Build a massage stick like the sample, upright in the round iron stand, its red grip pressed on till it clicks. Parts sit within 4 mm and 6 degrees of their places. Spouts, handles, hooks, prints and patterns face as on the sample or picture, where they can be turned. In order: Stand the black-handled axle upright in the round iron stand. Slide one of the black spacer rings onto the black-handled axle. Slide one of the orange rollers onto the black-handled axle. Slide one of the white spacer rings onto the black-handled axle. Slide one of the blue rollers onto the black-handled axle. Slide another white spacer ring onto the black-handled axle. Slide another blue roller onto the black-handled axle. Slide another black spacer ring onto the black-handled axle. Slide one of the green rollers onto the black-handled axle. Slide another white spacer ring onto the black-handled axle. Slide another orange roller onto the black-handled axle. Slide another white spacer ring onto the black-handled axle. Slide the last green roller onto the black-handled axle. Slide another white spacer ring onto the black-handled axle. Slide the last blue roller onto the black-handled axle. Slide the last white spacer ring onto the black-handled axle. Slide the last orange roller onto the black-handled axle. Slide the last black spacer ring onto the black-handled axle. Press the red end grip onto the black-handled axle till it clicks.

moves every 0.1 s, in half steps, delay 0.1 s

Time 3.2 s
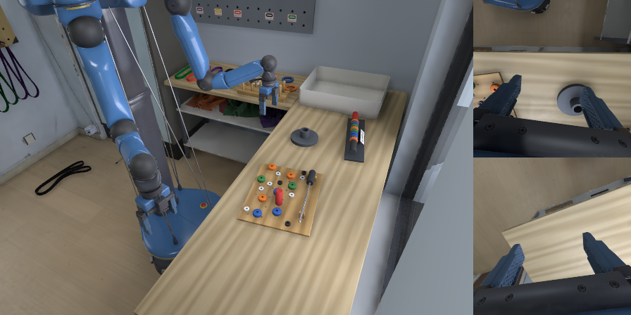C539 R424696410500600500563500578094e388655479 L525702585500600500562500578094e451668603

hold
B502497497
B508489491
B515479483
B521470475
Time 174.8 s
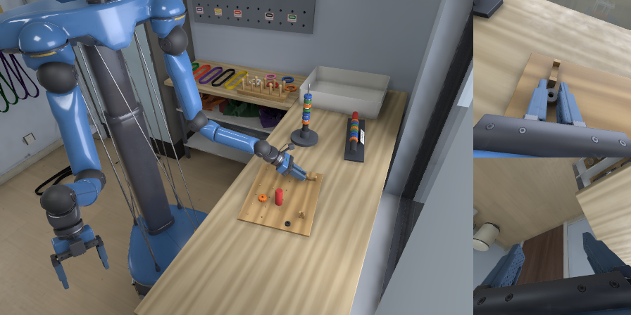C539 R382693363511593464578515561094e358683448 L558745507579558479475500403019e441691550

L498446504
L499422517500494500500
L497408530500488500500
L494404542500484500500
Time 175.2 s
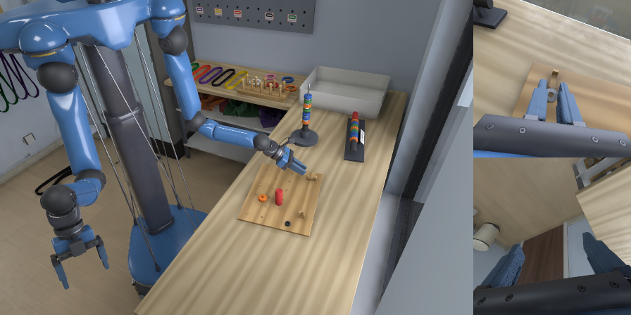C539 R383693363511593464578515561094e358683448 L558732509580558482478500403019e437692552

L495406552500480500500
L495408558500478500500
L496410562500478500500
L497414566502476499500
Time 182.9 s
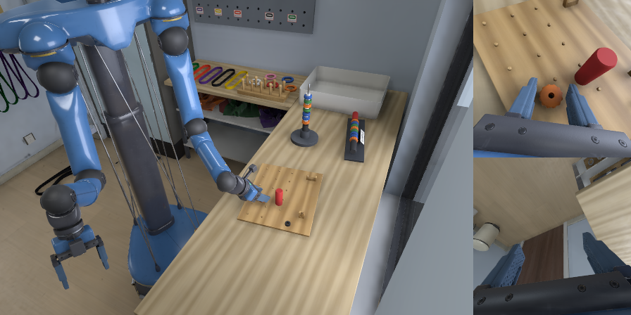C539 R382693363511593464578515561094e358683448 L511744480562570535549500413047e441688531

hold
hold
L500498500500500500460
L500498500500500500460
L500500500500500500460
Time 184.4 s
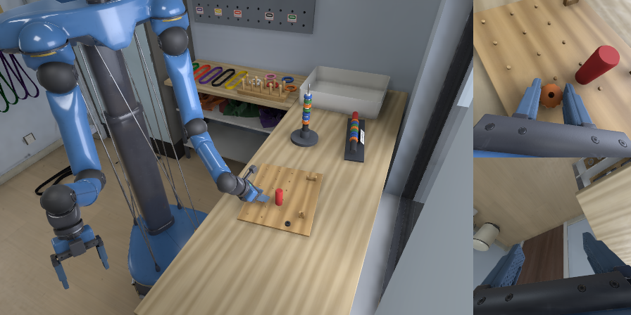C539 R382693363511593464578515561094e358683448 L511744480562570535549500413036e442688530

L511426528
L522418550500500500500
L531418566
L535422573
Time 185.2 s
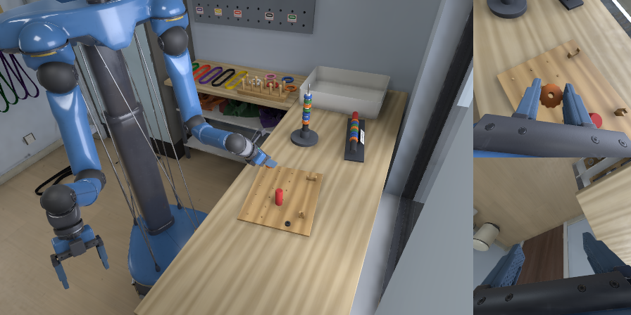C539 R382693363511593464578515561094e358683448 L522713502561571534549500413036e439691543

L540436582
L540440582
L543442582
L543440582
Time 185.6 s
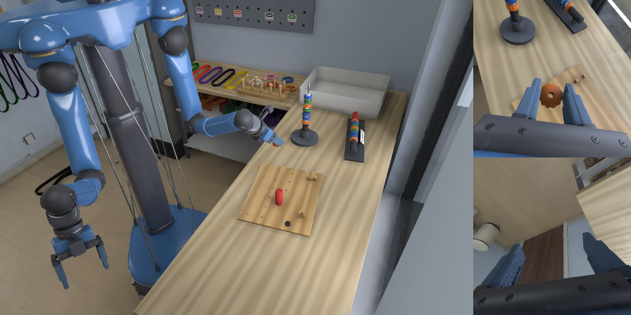C539 R382693363511593464578515561094e358683448 L531699520561571534549500413036e440691547

L541442583
L543444585
L543446585
L545446585
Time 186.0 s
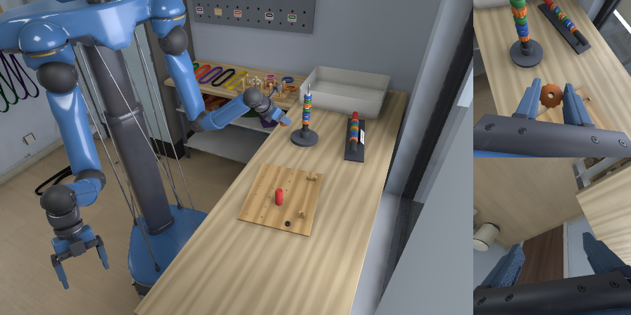C539 R382693363511593464578515561094e358683448 L542685541562571534549500413036e448690547

L545448585
L545450585
L545450585
L547454587
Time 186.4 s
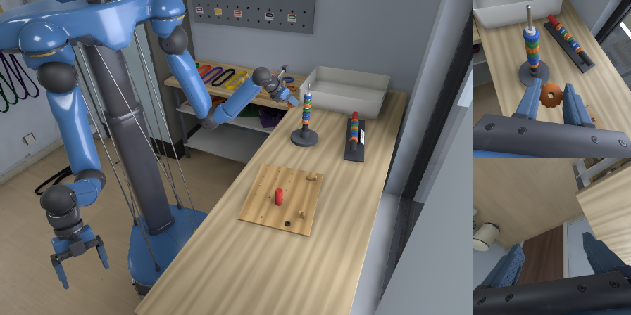C539 R382693363511593464578515561094e358683448 L551675558562571535549500413036e457688549

L547458587
L546462582
L538474565
L528486544
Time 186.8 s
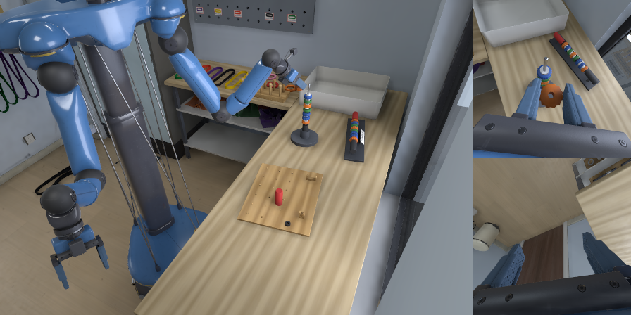C539 R383693363511593464578515561094e358683448 L563665578561571535549500413036e473681557

L516494521
L504496505
hold
hold
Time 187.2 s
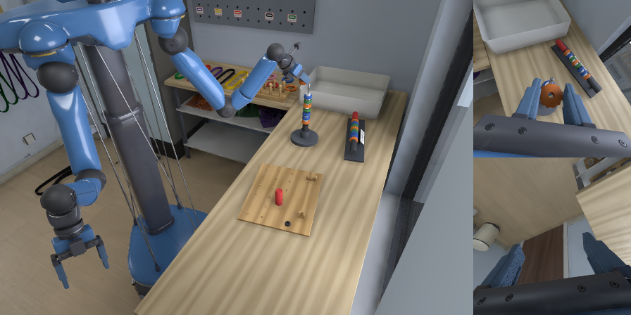C539 R383693363511593464578515561094e358683448 L566664583562571535549500413036e475680558

hold
hold
L519502513
L537504521
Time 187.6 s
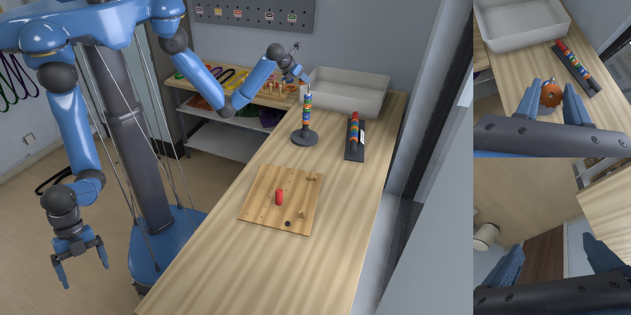C539 R382693363511593464578515561094e358683448 L567664583562571535549500413036e476680559

L537504521
L529506517
L516508510
L505508503
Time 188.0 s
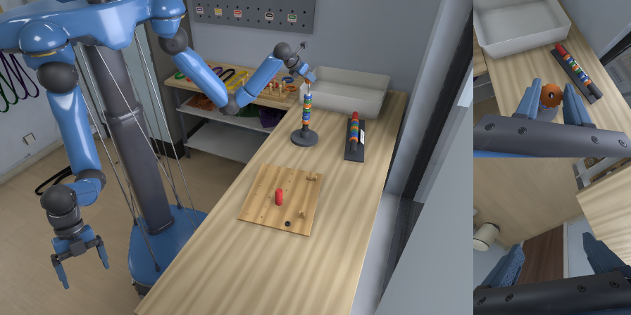C539 R383693363511593464578515561094e358683448 L574666587561571535549500413036e479678560

L500512500
L497516500
L497524500
L500532500
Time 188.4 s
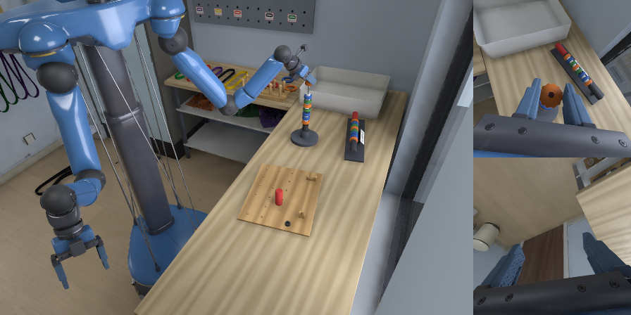C539 R382693363511593464578515561094e358683448 L574670587562571535549500413036e476679560

L500540500
L500542500
L500532500
L500520500499500498512
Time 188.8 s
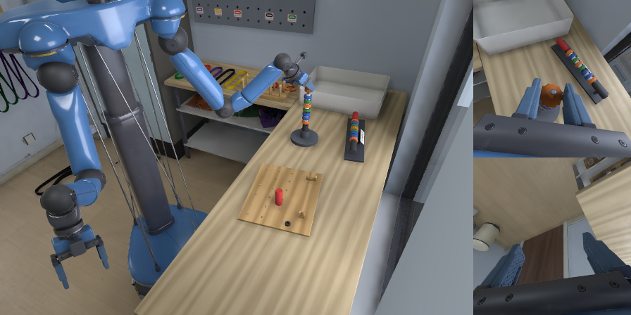C539 R383693363511593464578515561094e358683448 L574678587562571535549500413036e473681559

L498512501
L498504501
hold
hold
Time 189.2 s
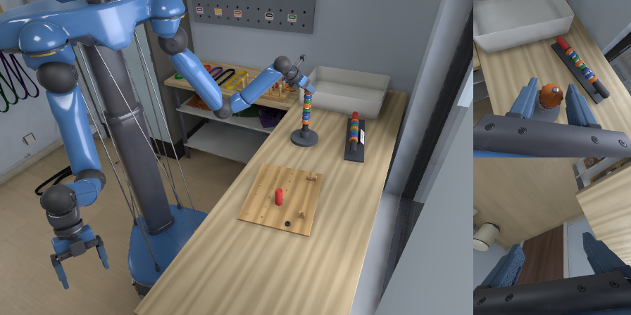C539 R382693363511593464578515561094e358683448 L574680587562571534549500413048e471682559

hold
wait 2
L478488487
L457478472
L441480451500502500500
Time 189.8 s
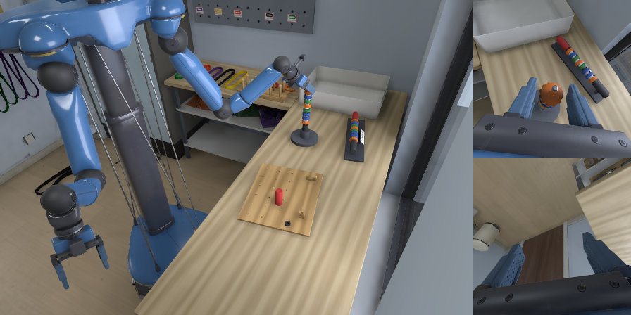C539 R383693363511593464578515561094e358683448 L572679586562571534549500413048e470683559

L434490430500504500484
L443504414500506500500
L457518402501508502500
L466528397501510502500
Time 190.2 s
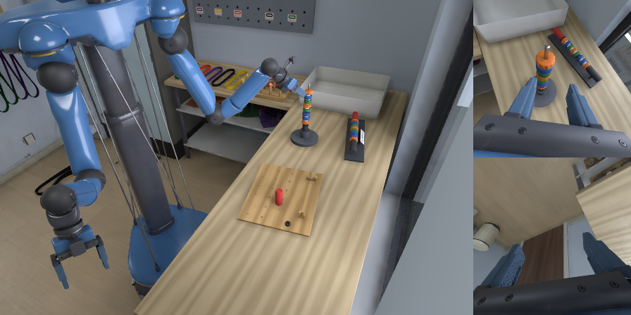C539 R382693363511593464578515561094e358683448 L558677569563570532546500411047e459688552

L470532396498512501500
L473532396498512501500
L474532398500510500500
L475534399500510500500
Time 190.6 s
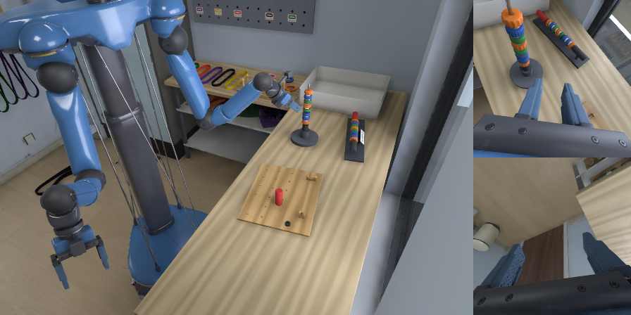C539 R383693363511593464578515561094e358683448 L551684546565571527538500408032e450690548

L478536397500512500500
L481538397498514501500
L483538398497514500500
L483538398499512498500
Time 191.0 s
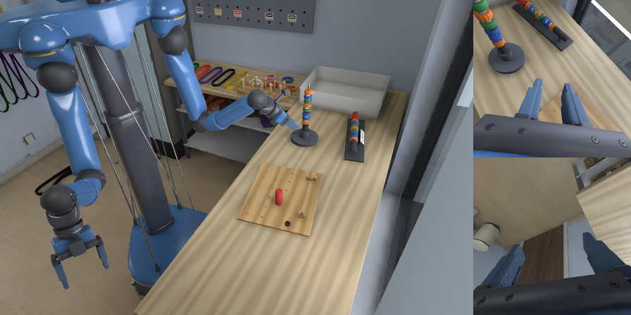C539 R382693363511593464578515561094e358683448 L546692523568571521530500405032e446690545

L481540397500512500500
L483540398498512501500
L483540398498512501500
L484542400500512500500
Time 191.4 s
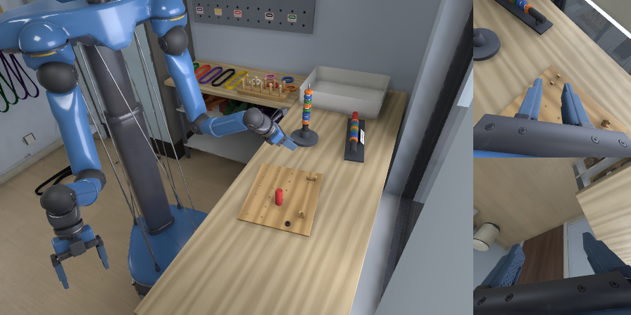C539 R382693363511593464578515561094e358683448 L542701500569570515522500402032e446689540

L485542398500514500500
L484542400498512501500
L485544401498512501500
L487546400498512501500
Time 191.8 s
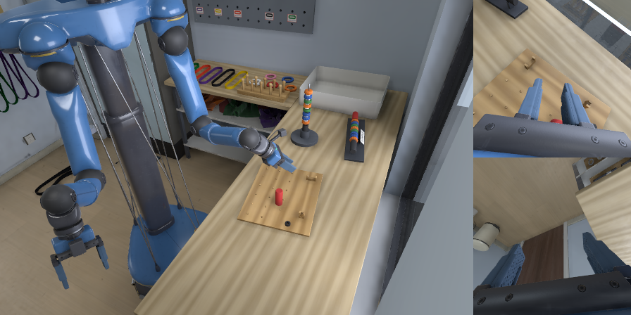C539 R382693363511593464578515561094e358683448 L539709480570570510514500401032e448688534

L487548400498510501500
L487550403500510500500
L488554407500508500500
L490562419497506500500
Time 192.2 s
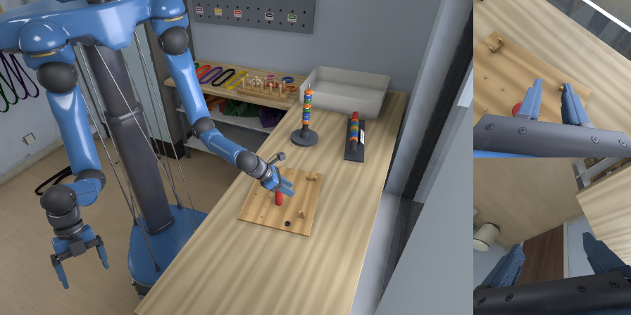C539 R382693363511593464578515561094e358683448 L536722456571570504505501400032e452682519

L493568434497506500500
L495562464
L499548490
L500528500
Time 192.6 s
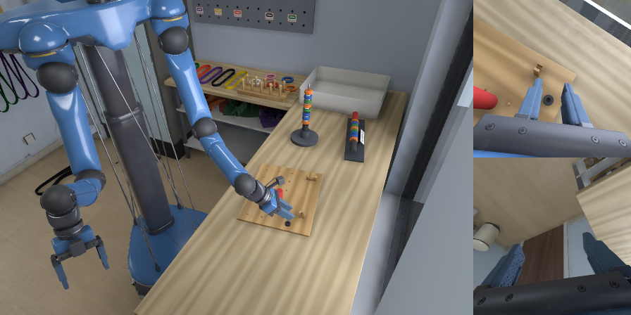C539 R382693363511593464578515561094e358683448 L534734444571570502502500400032e454678512

hold
hold
hold
L501514502
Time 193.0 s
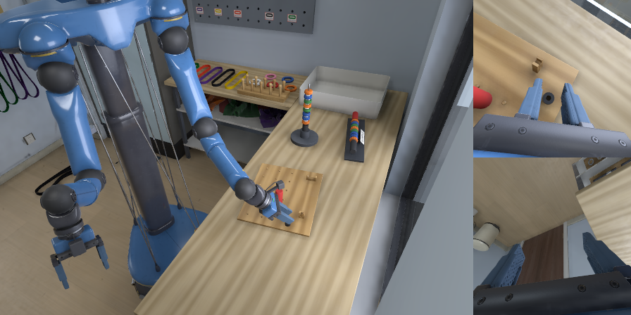C539 R382693363511593464578515561094e358683448 L534738444571570501502499400032e454677511

L501528502
L501530502
L501524502
L498518501
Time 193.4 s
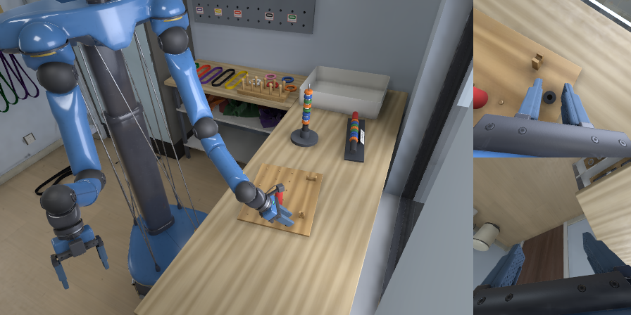C539 R382693363511593464578515561094e358683448 L534743444571570501502499400032e455676509

L498510501
hold
L500500500
L500500500500500500468
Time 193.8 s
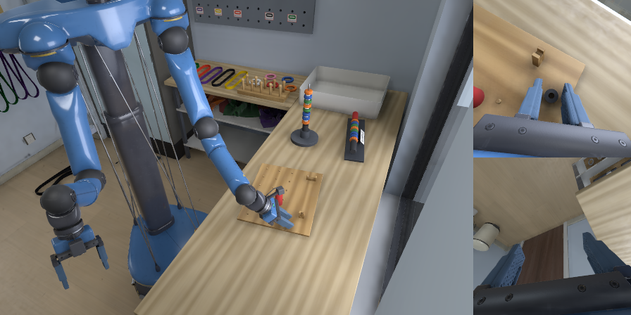C539 R382693363511593464578515561094e358683448 L534746444571571501502500400032e456675509

hold
hold
L500498500
hold
hold
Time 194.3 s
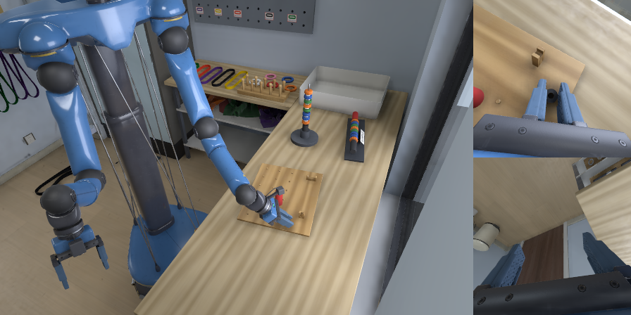C539 R382693363511593464578515561094e358683448 L534746444571571501502500400021e456675508

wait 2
L501474502
L501446507
L505430533500496500500
L512424559502494499500
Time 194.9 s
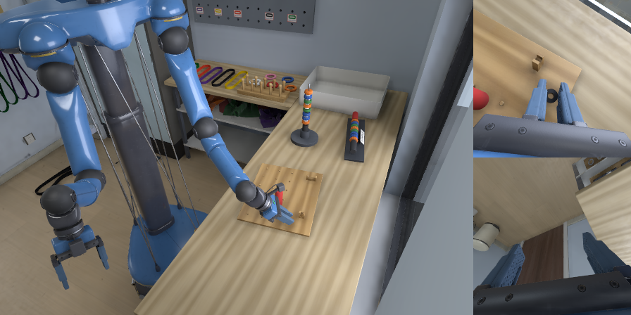C539 R383693363511593464578515561094e358683448 L534738445571571501502499400021e454679514

L516426576502492499500
L517432586500492500500
L519438592500490500500
L521440593503490500500
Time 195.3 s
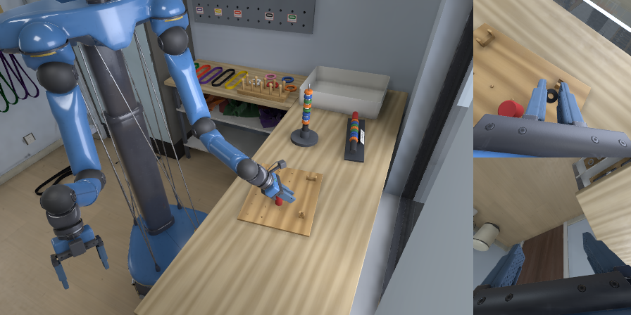C539 R382693363511593464578515561094e358683448 L538722462571571505508499400021e450685526

L521442593503490500500
L521444593500488500500
L519446595500488500500
L521448596502488499500
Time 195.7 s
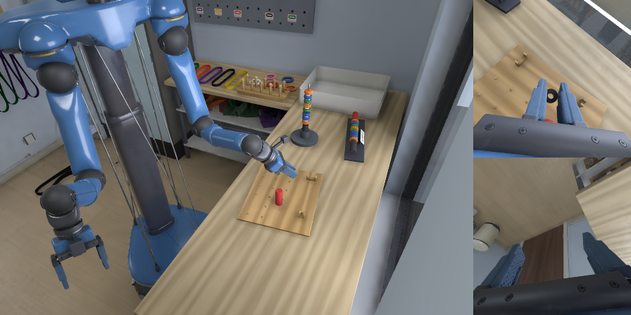C539 R382693363511593464578515561094e358683448 L542711480570571510514499401021e449687533

L521450596502488499500
L521450596502488499500
L522450595500488500500
L522450598500486500500
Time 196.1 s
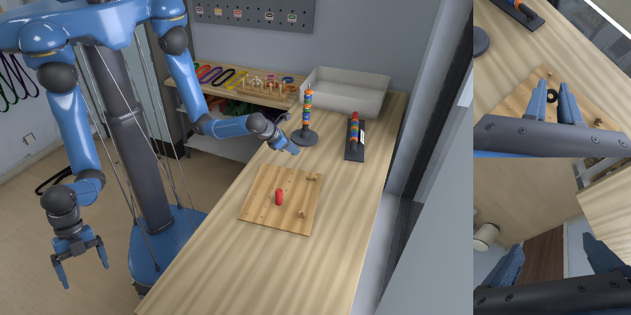C539 R382693363511593464578515561094e358683448 L546699501569571516523500403021e449689539

L521452596503486500500
L521454596503488500500
L523454596500488500500
L523454599500488500500
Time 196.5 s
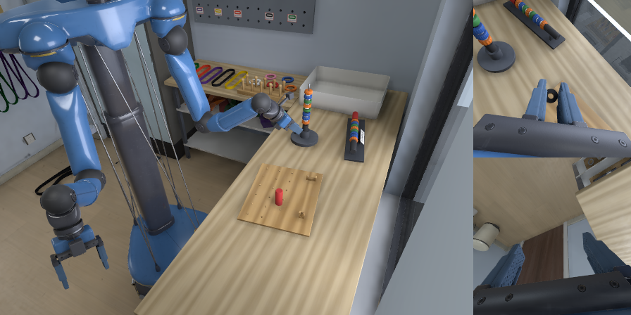C539 R382693363511593464578515561094e358683448 L552688526567571523533500406021e453688543

L522456598500490500500
L522456598502490499500
L525456598502488499500
L523458596500490500500
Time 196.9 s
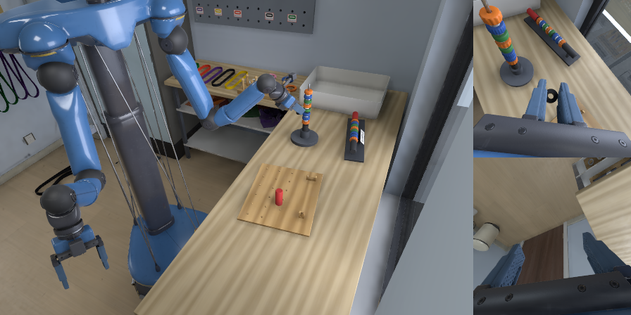C539 R382693363511593464578515561094e358683448 L557678548565571528540500408021e461687547

L525460598500490500500
L526462599500490500500
L528464598502492499500
L527470591502494499500
